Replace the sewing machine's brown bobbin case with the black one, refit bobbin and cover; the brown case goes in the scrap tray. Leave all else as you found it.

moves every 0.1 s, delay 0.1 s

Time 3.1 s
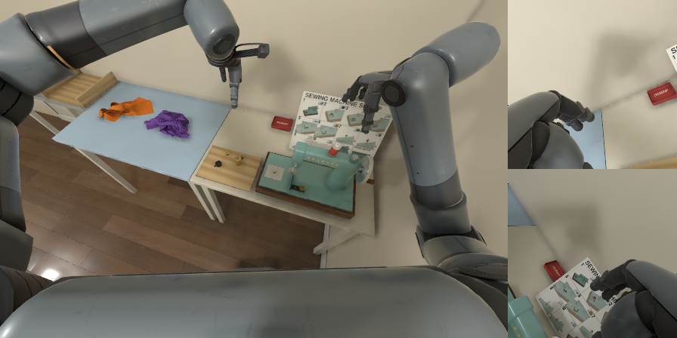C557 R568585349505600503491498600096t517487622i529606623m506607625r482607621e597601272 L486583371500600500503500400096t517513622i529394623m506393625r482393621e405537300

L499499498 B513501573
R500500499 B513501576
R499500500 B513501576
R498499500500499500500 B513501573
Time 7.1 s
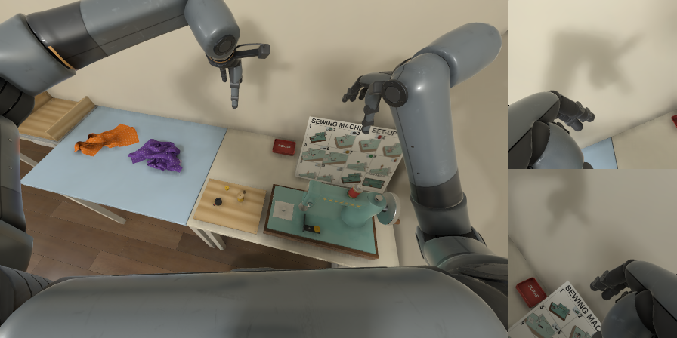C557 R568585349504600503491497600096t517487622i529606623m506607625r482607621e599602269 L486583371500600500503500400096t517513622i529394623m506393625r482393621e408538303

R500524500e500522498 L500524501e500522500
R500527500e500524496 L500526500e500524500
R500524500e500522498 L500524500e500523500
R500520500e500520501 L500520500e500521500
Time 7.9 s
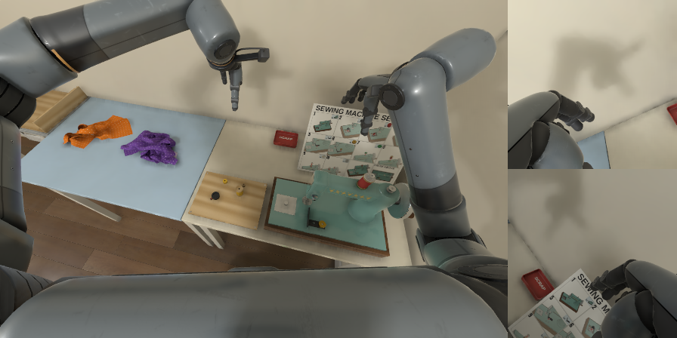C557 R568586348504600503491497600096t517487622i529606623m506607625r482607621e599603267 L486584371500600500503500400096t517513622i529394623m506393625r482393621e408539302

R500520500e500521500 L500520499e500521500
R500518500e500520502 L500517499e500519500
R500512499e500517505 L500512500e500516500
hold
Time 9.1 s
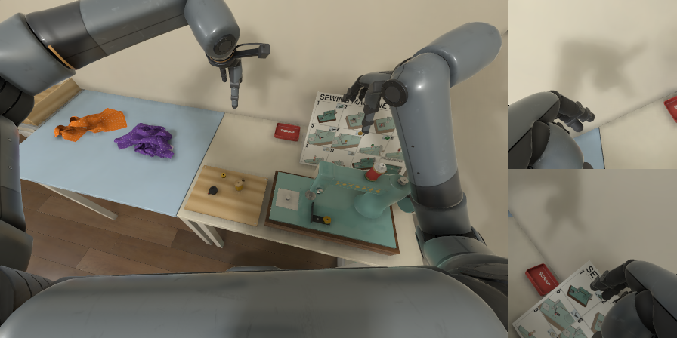C557 R568585348504600503491497600096t517487622i529606623m506607625r482607621e599601269 L486583371500600500503500400096t517513622i529394623m506406624r483399622e408537302

Li500501500m500550458r505561459
Lm500527462r503542450
Lm500508479
Lm500503492
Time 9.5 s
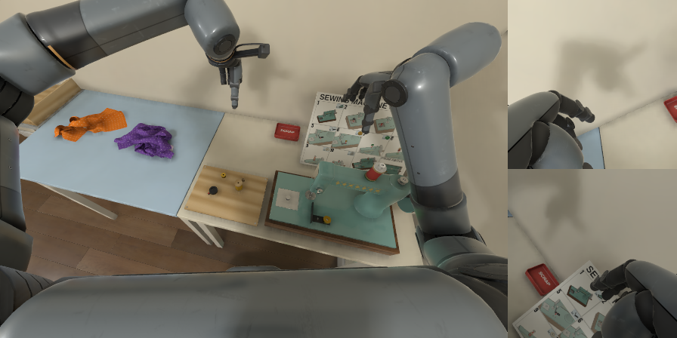C557 R568585348504600503491497600096t517487622i529606623m506607625r482607621e599601269 L486583371500600500503500400071t517513622i529395624m506455580r487460574e408537302

Lm500501494r500500494
L501501498t500497501i499508502m500500496r500499495
L506506493t500492502i499513502
L512512486500501500500t500488501i499515498
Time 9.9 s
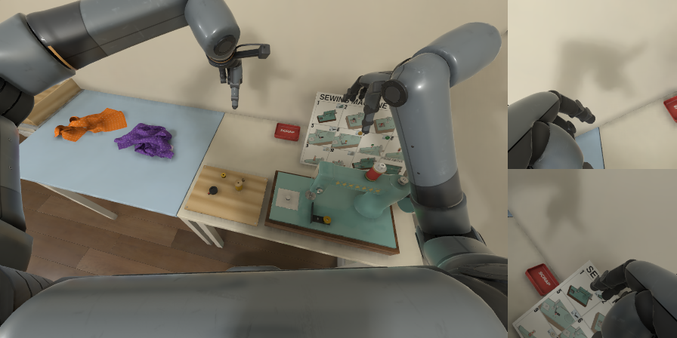C557 R568585348504600503491497600096t517487622i529606623m506607625r482607621e599601269 L487584370500600500503500400064t517510623i528403625m506456575r487460567e408537302

L518518479500503500500t500490501i499511495
L523523473500503500500t500490498i499510489
L527527469500503500500t500490491i499511486
L528529467500504500500t500488486i499511490
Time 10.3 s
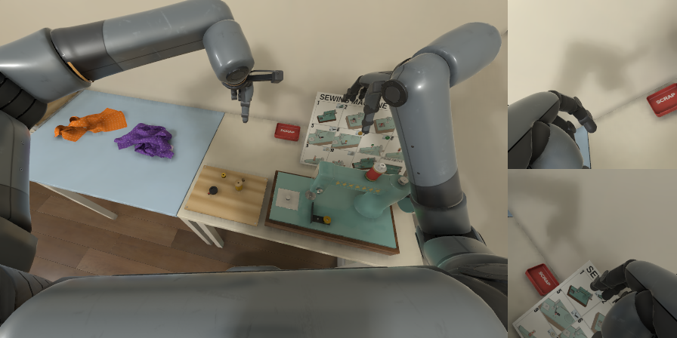C557 R568585348504600503491497600096t517487622i529606623m506607625r482607621e599601269 L497593359500600500499500400040t517494621i527420614m506456575r487460567e411540305

L529530466500505500500t500489486i499510495
L529531466500505500500t500489492i499509499
L528533467500505500500t500489497i499505500
L527534468500505500500t500494499i500504500
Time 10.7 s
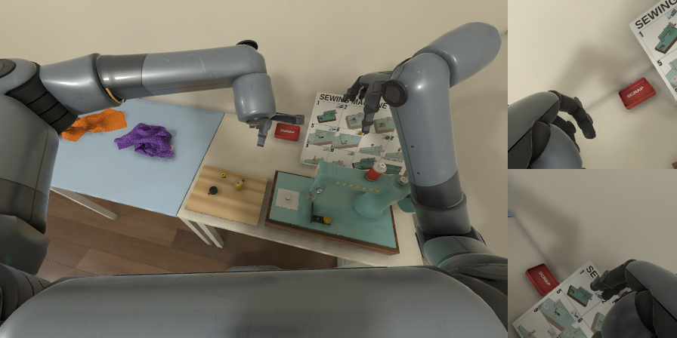C557 R568585348504600503491497600096t517487622i529606623m506607625r482607621e599601269 L509607344500600500492500400020t517480608i526431609m506456575r487460567e418546308

L527534468500505499500
L527535469500505499500t500499500
L525537470500505500500t500498500
L524539472500504500500t500497500
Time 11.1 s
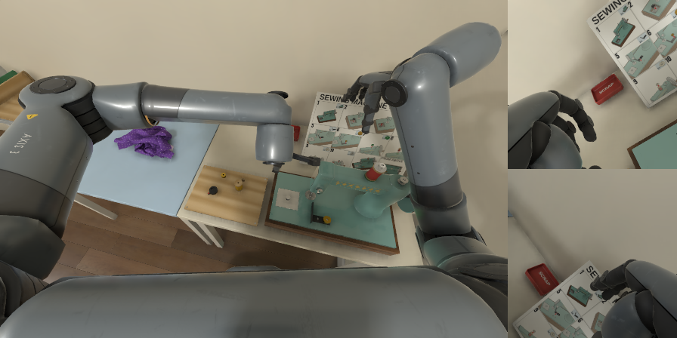C557 R568585348504600503491497600096t517487622i529606623m506607625r482607621e599601269 L520623331500600500484500401015t517476608i526433609m506456575r487460567e429554311

L522541474500504500500t500500499i500502499e524528500
L519542477500504500500t500497499i499504498m500500498r500500498
L514541482500503499500t500499500i500499500m500501500r500500501
L509537488500502499500i500498501m500500501r500500501
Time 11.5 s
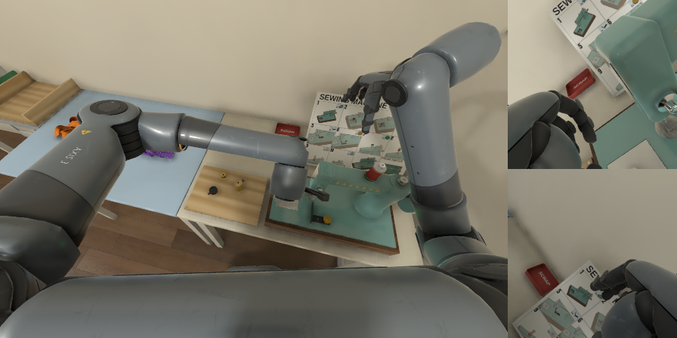C557 R568585348504600503491497600096t517487622i529606623m506607625r482607621e599601269 L529641321500600500479500402011t517474607i526436608m506456574r487460566e438566310

L505529494500502500500m500500501
L501519498
L500510500
hold
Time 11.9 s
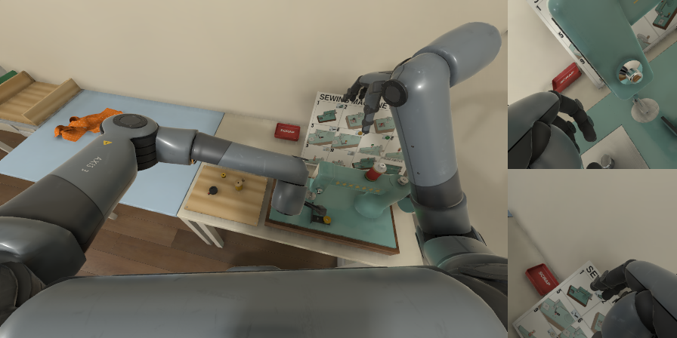C557 R568585348504600503491497600096t517487622i529606623m506607625r482607621e599601269 L530650320500600500477500403012t517474608i526434609m506456575r487460567e441570309

hold
hold
L499508501
L499516501
L499519501
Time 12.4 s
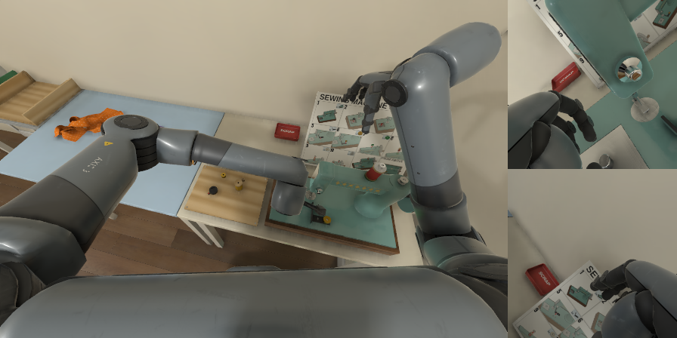C557 R568585348504600503491497600096t517487622i529606623m506607625r482607621e599601269 L530653320500600500478500403012t517474608i526434609m506456575r487460567e442572309

L499518501500501500500
L499514501
L499508500t500497500i500503500
L499503500t500495500i500505500e498505498
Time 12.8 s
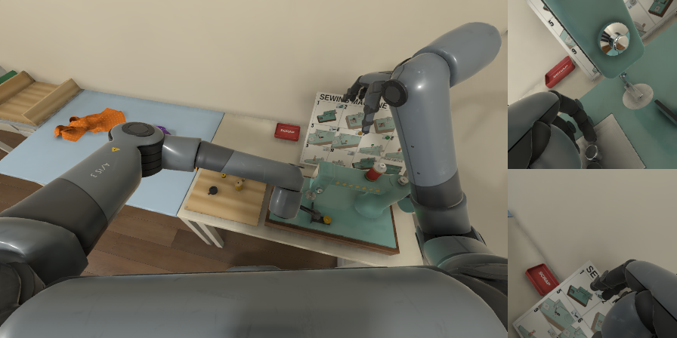C557 R568585348504600503491497600096t517487622i529606623m506607625r482607621e599601269 L529660321500600500477500403012t517474608i526434609m506456575r487460567e442574308

L499503500
Li500505500
Li500505500
Lt500504500
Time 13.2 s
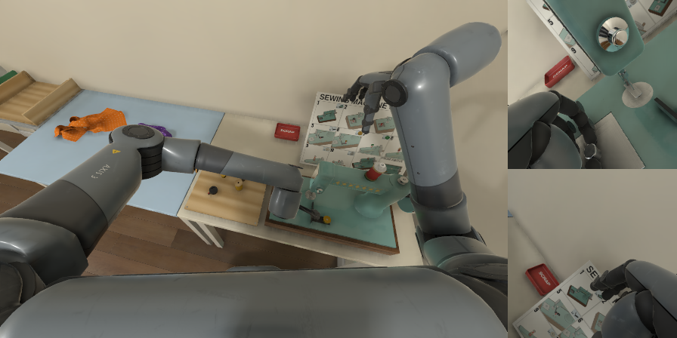C557 R568584349504600503491497600096t517487622i529606623m506607625r482607621e599601269 L530660321500600500477500403005t517470607i525440609m506456575r487460567e442575308

Li500504500
Lt500500501i500501500
Lt500496500i500502499m500500498r500500498
L499499498t501493499i500504498m500500497r500500497
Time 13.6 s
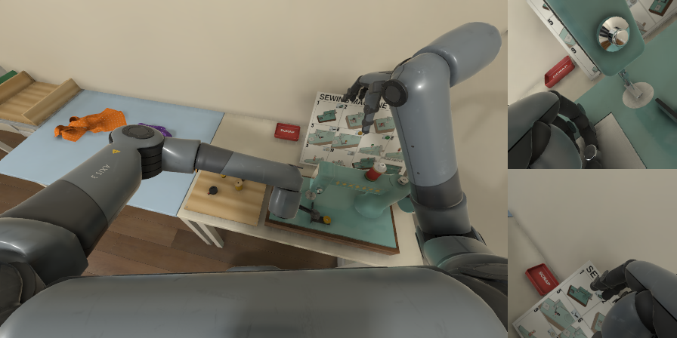C557 R568585348504600503491497600096t517487622i529606623m506607625r482607621e599601269 L529660321500600500477500403005t517471607i525443608m506456575r487460567e442575307

L500497499m500500497r500500497
L500491500t500494498i499506497m500500497r500500497
L500487500i499507497m500500497r500500497
L499491500t501494498m500500497r500500497
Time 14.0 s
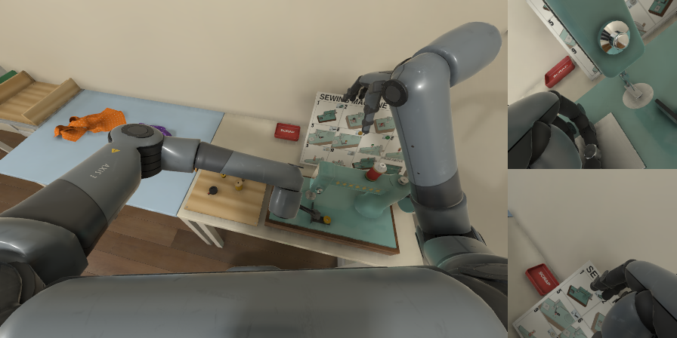C557 R568585348504600503491497600096t517487622i529606623m506607625r482607621e599601269 L529657321500600500477500403002t517469607i525443608m506456571r487459563e441573308

L500496500m500500497r500500497
Lm500500497r500500497
hold
L499499499m500500497r500499498
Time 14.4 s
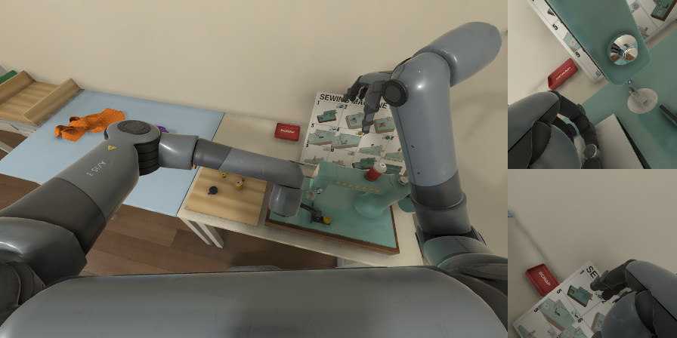C557 R568584348504600503491497600096t517487622i529606623m506607625r482607621e599601269 L529656321500600500477500403002t517468607i525444608m506456567r487459559e441573308

L491496498
L481493498
L467494497500499500500m500499498r500499499
L455497495
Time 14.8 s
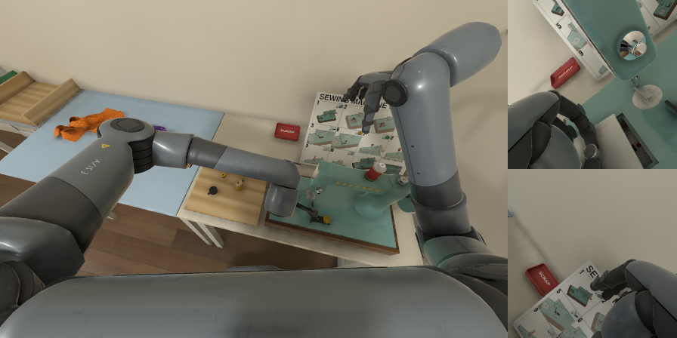C557 R568585348504600503491497600096t517487622i529606623m506607625r482607621e598601269 L524654320500600500477500403002t517468607i525444608m506456565r487458558e434570309

L448499494500498500500
L446502493e453488489
L448509493499498500500e456493485
L453518494
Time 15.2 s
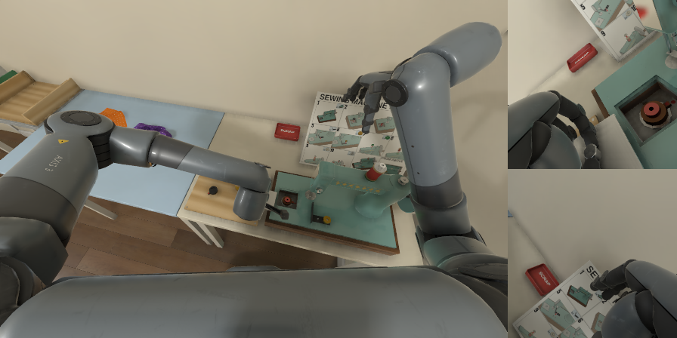C557 R568585348504600503491497600096t517487622i529606623m506607625r482607621e599601269 L501654317500600500479500402002t517468607i525444608m506455563r486458557e415565304

L463527496500499500500
L475534497500498501500
L488532498e504511499
L497525498e519498511
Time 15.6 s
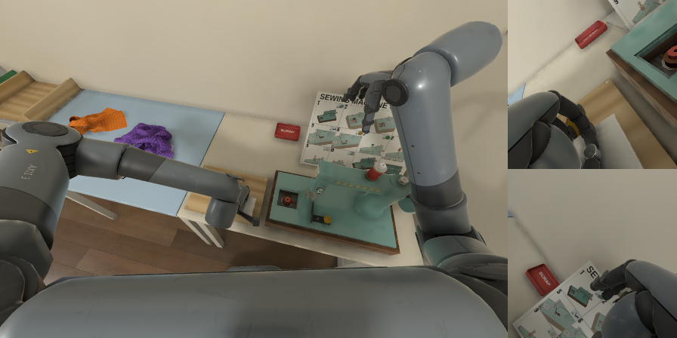C557 R568584348504600503491497600096t517487622i529606623m506607625r482607621e599601269 L487666316500600500482500402002t517468607i525444608m506455563r486458557e409568300

L500515500500500500500e521491514
L500508501t502496498i500505497e513493509
L499503500t501498499i500502499e506497504
Lt500500501i500499500e504499502
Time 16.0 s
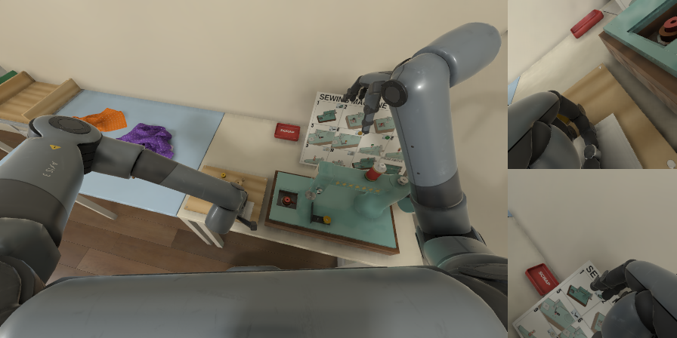C557 R568585348504600503491497600096t517487622i529606623m506607625r482607621e598601269 L486672316500600500482500402003t517469606i525444608m506455563r486458557e415566304

L499501499t500501501i500498501
L500499500t500502501i500498501
L500494500t500503500i500497500
L500488500t500506500i501492500m500500502r500501501
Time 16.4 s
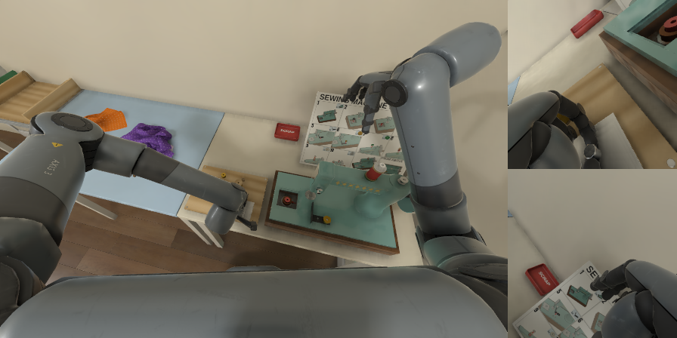C557 R568585348504600503491497600096t517487622i529606623m506607625r482607621e599601269 L487672316500600500482500402005t517470607i525442609m506455563r486458557e415565305

L500482499t500508501i501489500m500501506r500501505
L500481500t501504501i501493501m500502507r500502506
L500488500t501500500m500501507r500501506
Lm500500506r500501505
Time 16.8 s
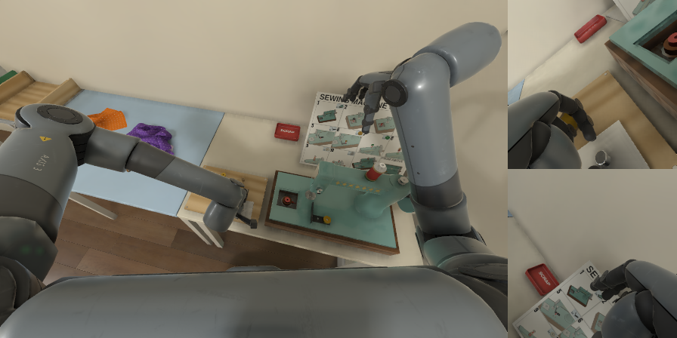C557 R568585348504600503491497600096t517487622i529606623m506607625r482607621e599601269 L487665316500600500482500402016t517477608i526432609m506457570r487460562e414560305

hold
L500500500t500499500r500500502
hold
Lt500502503i500497505
Lt499512512i501485513
